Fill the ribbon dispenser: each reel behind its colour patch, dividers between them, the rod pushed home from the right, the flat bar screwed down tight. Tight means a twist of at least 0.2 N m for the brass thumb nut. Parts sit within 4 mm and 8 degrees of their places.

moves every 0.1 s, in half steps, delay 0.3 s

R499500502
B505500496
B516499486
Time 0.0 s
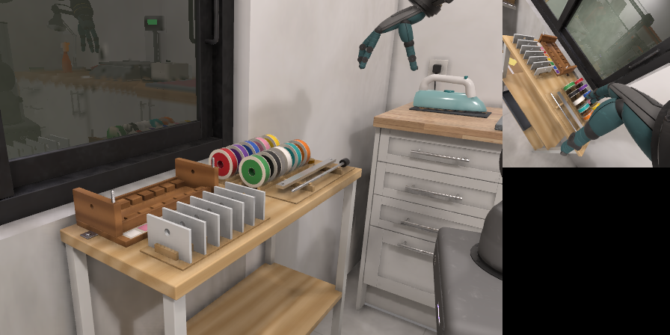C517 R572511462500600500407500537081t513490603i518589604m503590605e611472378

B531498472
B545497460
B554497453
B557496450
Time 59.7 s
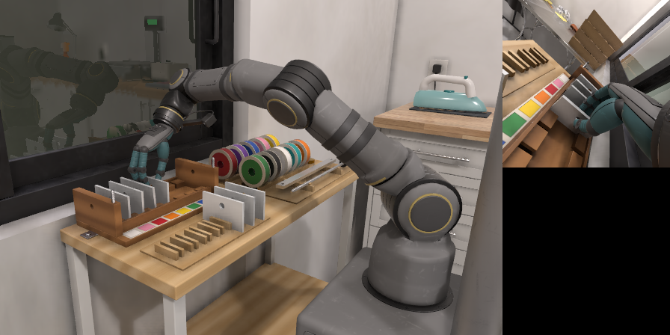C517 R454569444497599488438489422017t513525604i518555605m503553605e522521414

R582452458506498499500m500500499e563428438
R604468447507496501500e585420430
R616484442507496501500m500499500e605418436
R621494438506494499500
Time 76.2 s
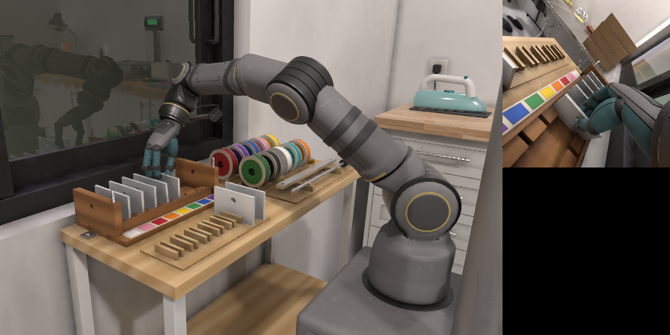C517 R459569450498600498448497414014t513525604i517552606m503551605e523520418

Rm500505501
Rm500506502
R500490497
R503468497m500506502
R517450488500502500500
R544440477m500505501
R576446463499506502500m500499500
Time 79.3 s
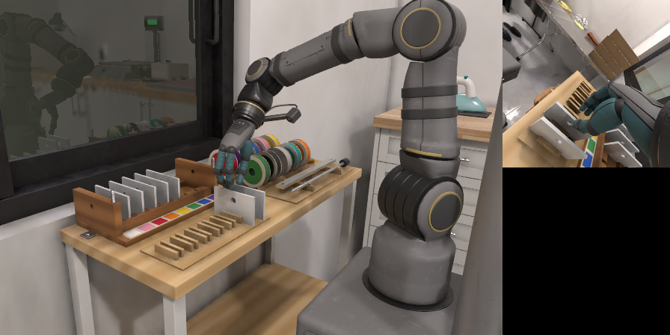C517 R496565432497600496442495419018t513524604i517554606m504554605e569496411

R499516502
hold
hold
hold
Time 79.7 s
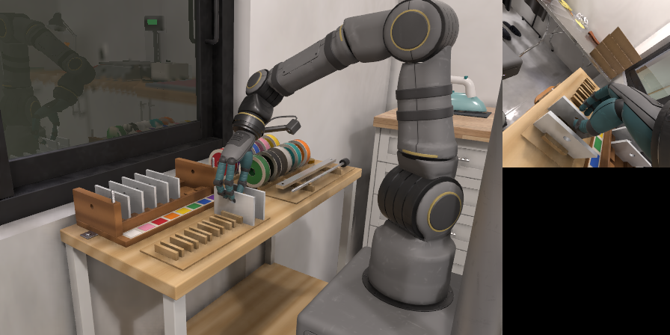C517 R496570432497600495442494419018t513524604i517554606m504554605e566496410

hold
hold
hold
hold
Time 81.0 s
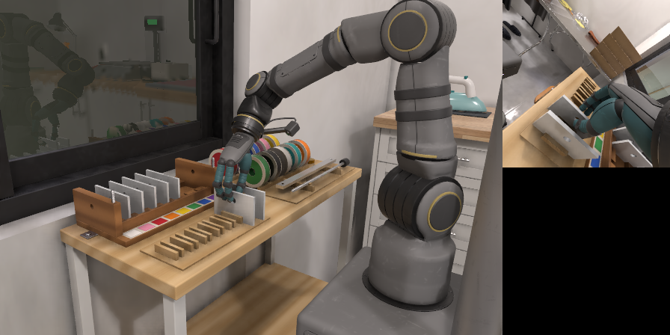C517 R496571432497600496442495419017t513524604i517554606m504554605e565496409

Rt500504500i500494500m500495500
Rt500504500i500495500m500495500
Rt500499500i500500499m500495500
Rt500505498i500496498m500499499
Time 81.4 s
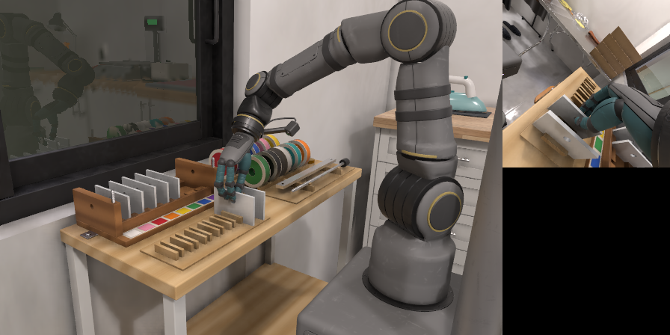C517 R496571432497600496442495419005t513530605i517546605m504548605e565496409

Rt501511496i500493497m500499498
Rt501515495i499492497m500499498
Rt501513496i499492497
Ri499491497m500497499
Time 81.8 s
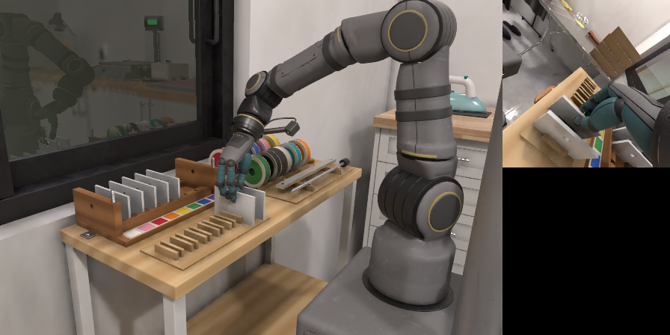C517 R496571432497600496442495419002t513530604i518544605m504545605e565496409

R502496501m500496498
R502492501
R502484501
R499478502
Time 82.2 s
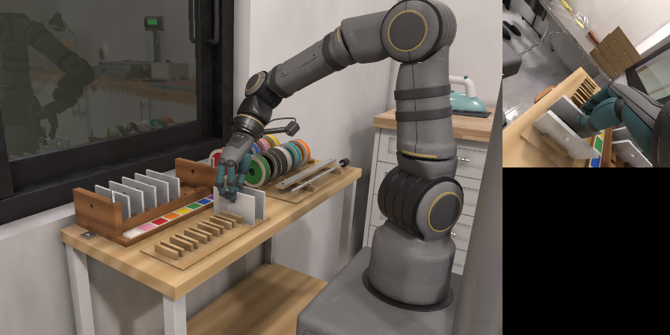C517 R496571432497600496442495419001t513532604i518544606m503546605e565496409

R499470502
R500460503
R495448506499500502500
R489434514496502502500
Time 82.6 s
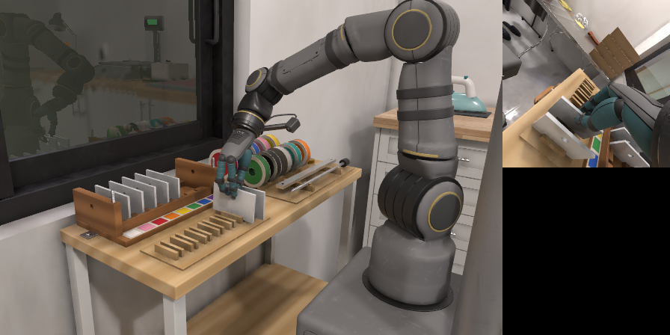C517 R496568432497600496442495419001t513531604i518544606m503545605e566496410

R467436532491508508500
R440452559484518513500
R412472584479524519500
R397488599476528524500e331556506
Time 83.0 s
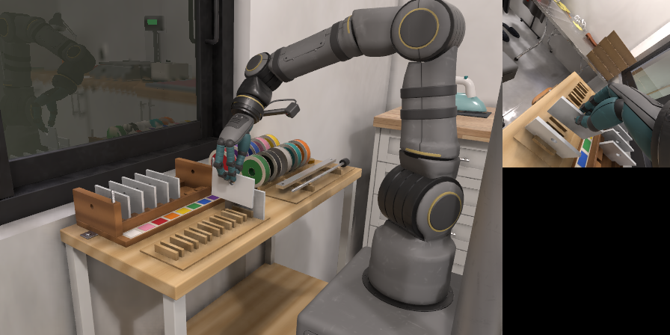C517 R495560433496600495441493419001t513531604i518544606m503545605e569496411

R391502607475530528500e346568538
R391510610473530530500e375576564
R408524595477526525500
R435544571482520519500
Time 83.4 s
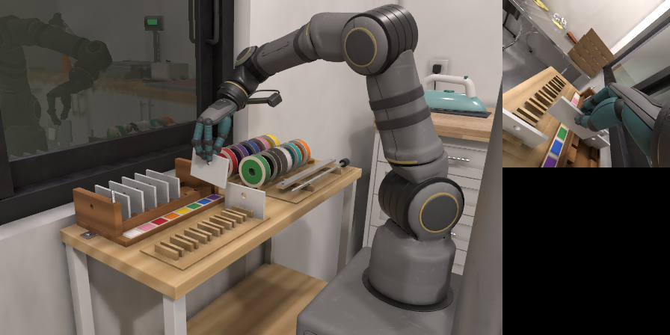C517 R480555446484597484432477431001t513531604i518544606m503545605e544502409

R463550542
R482538522
hold
hold
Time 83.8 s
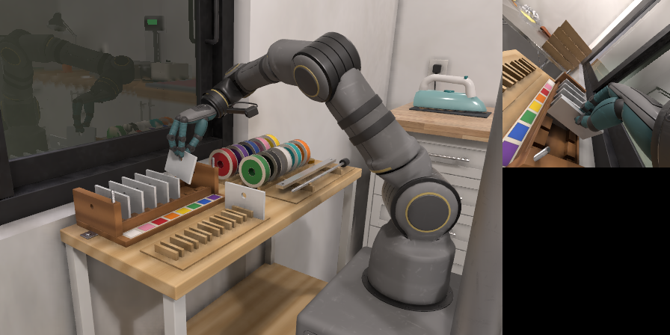C517 R468559458472593477428463441001t513531604i518544606m503545605e533510417

Rt502512496i499491496m500497499
hold
hold
R500502500497502500500
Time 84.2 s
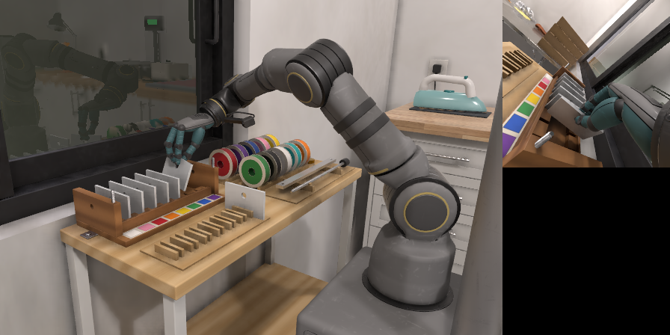C517 R466562459470592476428461443001t513531604i518544606m503545605e531513419

R500506500491504498500
R502510501487508497500
R502514501488506496500
R502514501
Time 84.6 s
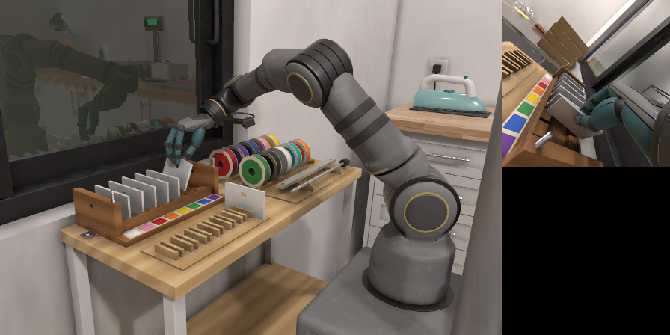C517 R466562459469592475427461443001t513531604i517544606m503545605e531513419

R500512503496500499500
R499508502500494500500
R496504505500480500500
R496500505500466500500
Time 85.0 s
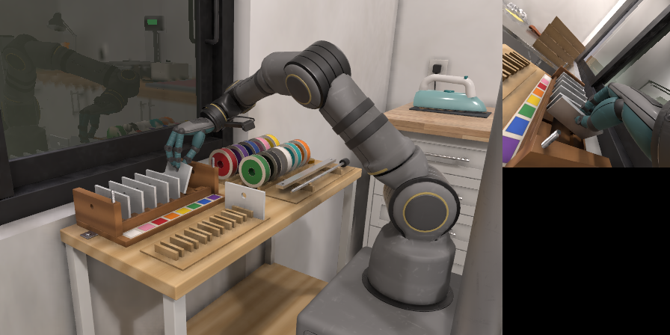C517 R466565459470591471425459448001t513531604i517544606m503545605e530514420

R495502506500462500500
R496500505500466500500e489534545
R496500505499470502500
R497500503499474502500e503524544
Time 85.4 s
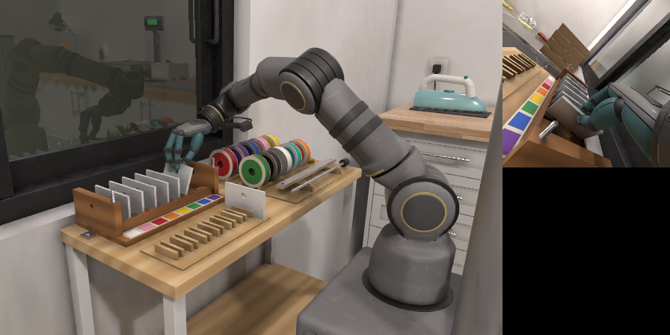C517 R466565459474591468431459440001t513531604i517544606m503545605e528517423

hold
R500502503500492500500e511502519
Re510494510
R502502501
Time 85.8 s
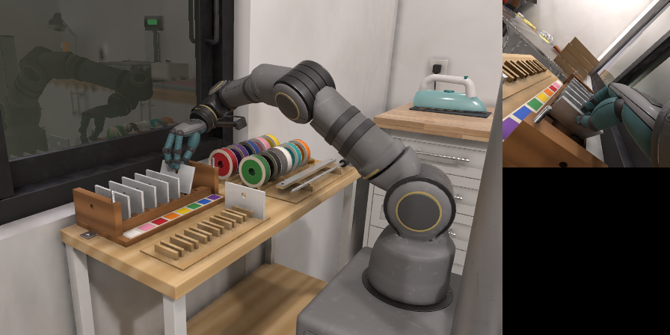C517 R465566460479591464442459430001t513531604i517544606m503545605e527522430

R502502504500502500500
R502504504501500498500
R500502503511498493500
R500500500523496485500
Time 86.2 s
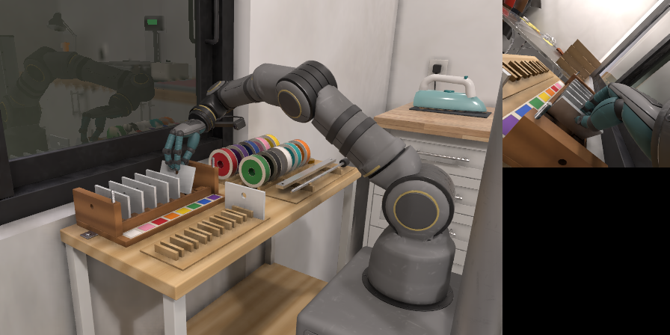C517 R465566460480591464444459428001t513531604i517544606m503545605e528522433

R498498496530498478500
R497498495534502476500
R495498493529504480500
R495498491521504486500
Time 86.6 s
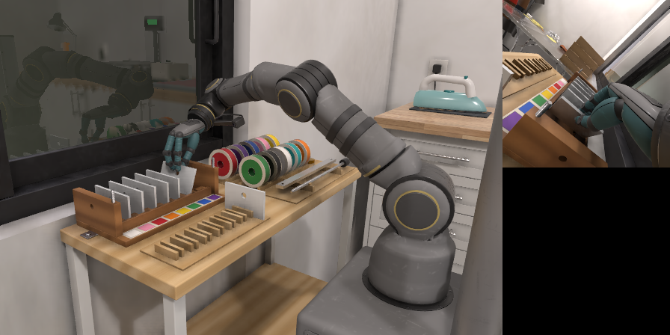C517 R465567460485594469443466425001t513531604i517544605m503545605e528522432

R493498489513504490500
R492500488509502492500
R490502487508502493500
R492504488508502493500
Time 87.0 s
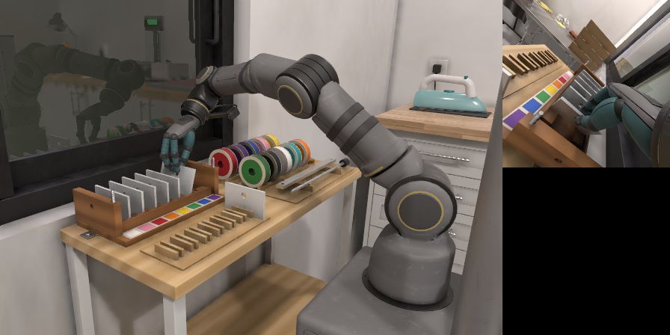C517 R465567460494599484439484423001t513531605i517543605m503545605e527519427

R492506488508500493500
R495508491507500495500
R495508493
R498508496
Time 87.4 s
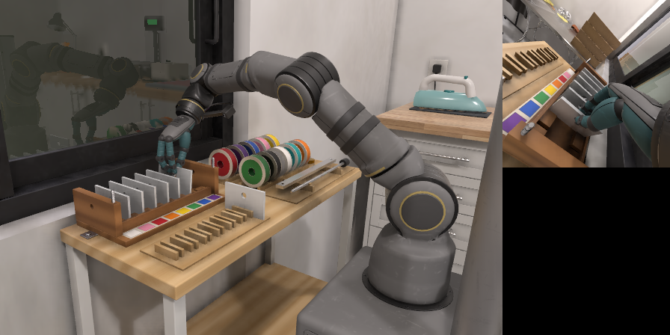C517 R464567458498599488437490423001t513531605i517543605m503545605e527518424

hold
hold
hold
Rt501510496i500493497m501498499
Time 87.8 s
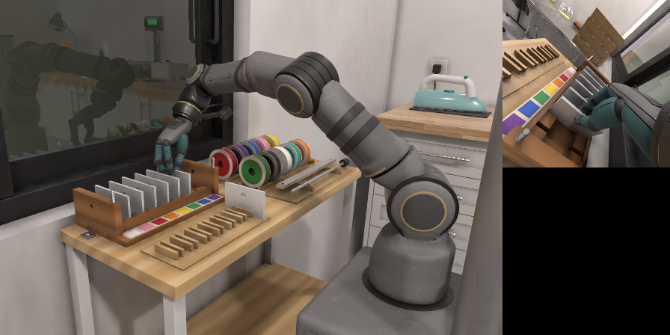C517 R463568457499600491437493423001t513531605i517543605m503545605e526518423

Rt500504499i500498499m500499500
Rt500499500i500501500m500501500
Rt500499500
Rt500498500i500501500m500502500
Rt500498500i500502500m500503500
Rt500495500i499506500m500506500
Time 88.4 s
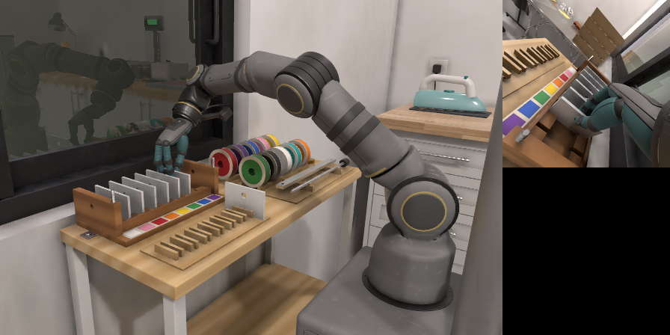C517 R463569456499600491437493422004t512529605i517545606m503546605e526518423

Rt500494500i500509500m500507500
Rt500497500
hold
Rm500503501
Rm500504501
